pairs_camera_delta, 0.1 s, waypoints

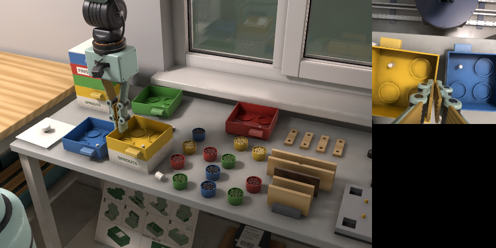R -195 0 1247, 4 85 52, -87 -23 44, 2. Base. Camera 739, -3 -85 -52

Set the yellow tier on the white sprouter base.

position x=+0 y=+0 z=+0 rotation rx=+0.6 ry=-0.3 rz=+0.5 grip=-2 | base forward=+0 left=+0 turn_left=+0.0
